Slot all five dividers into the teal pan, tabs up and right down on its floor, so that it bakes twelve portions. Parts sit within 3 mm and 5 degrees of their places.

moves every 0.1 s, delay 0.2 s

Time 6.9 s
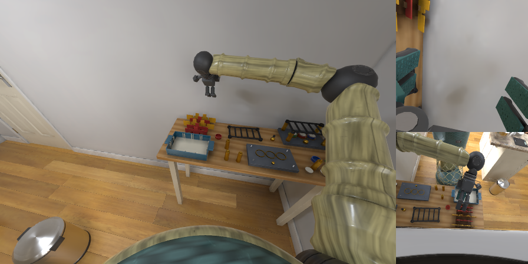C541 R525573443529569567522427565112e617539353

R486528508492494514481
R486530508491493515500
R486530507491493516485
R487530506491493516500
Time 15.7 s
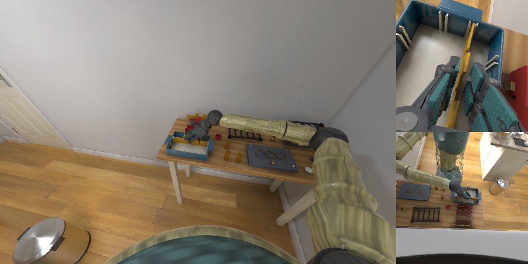C541 R488643408436575514521500598018e633593347

R505461516e500486502
R510471530501500500500e497493503
R513485540502501500500
R515495546502501500500
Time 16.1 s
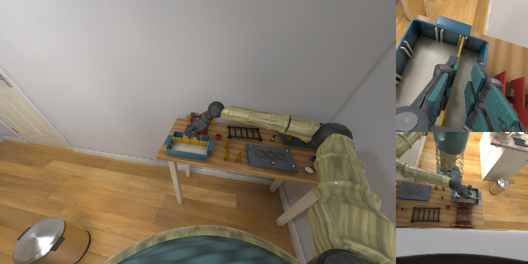C541 R490628414435575514521499598021e633587349

R516499548502501500500
R517502549502501500503
R517502548502501500500
R517502548503501500500e487506508
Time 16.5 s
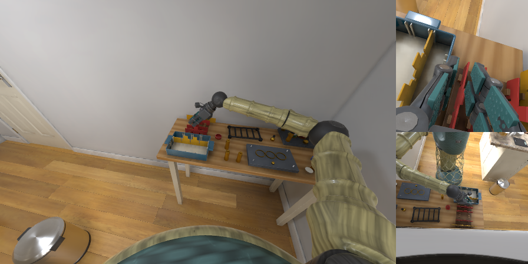C541 R497625433436575517522497598022e629587351

R516502548e484508509
R516502548503501500500
R515501546
R513501538502501500503
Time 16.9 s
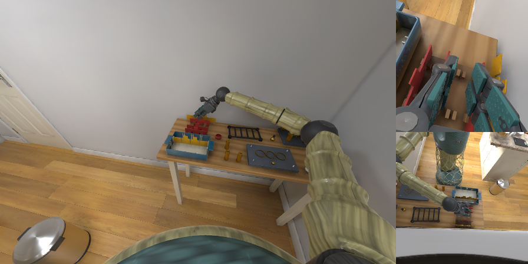C541 R504627454435574519522495597024e622590355

R510501528502501500500
R505501515
hold
hold
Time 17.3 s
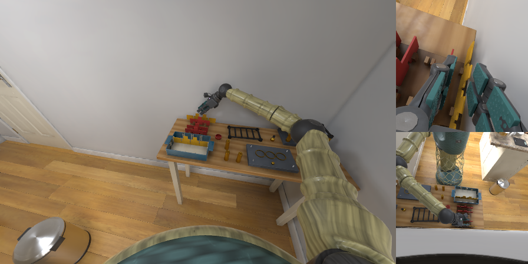C541 R510627469435573521523493597027e616591358

hold
hold
hold
R497511500501501499500
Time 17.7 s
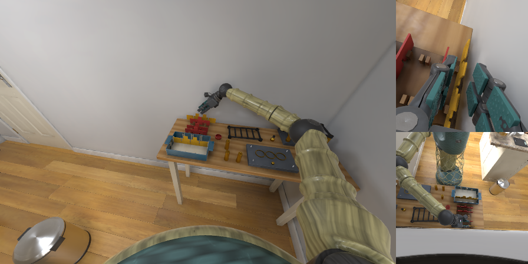C541 R510627469435573521523492597027e616591358

R494522501502501499500
R493529502
R494527504501500500493
R495522503500500500500
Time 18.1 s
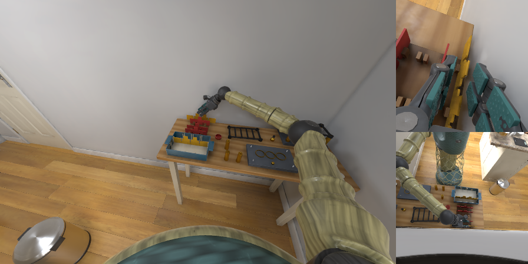C541 R508635470436574523524490597027e615594359

R496517502
R498508501
R499502500
hold
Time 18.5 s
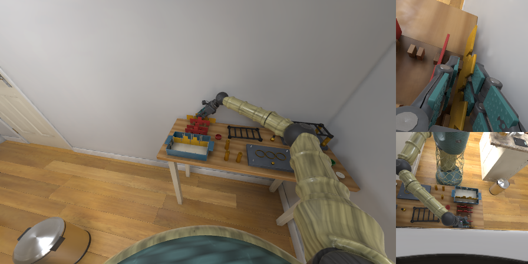C541 R506643471436574523524491597020e613597359

R500499499500500500480
hold
hold
hold
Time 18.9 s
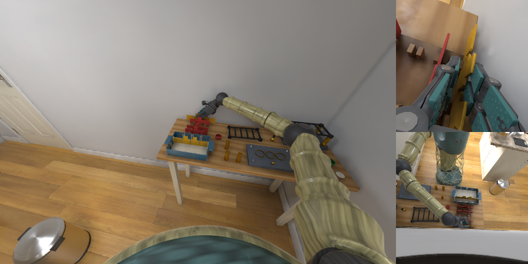C541 R507643471436573523524490597004e613597359

hold
R499500500
hold
hold
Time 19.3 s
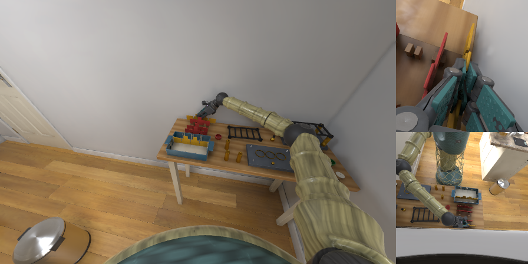C541 R507643471436573523524491597004e613597359

hold
hold
R499487498
R499473497
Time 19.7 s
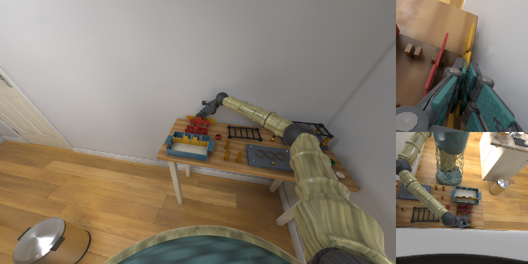C541 R507643471436573523524491597004e613597359

R498459492
R496455485e509481499
R492461473499499499500e514482495
R489473461498499499500e517488492
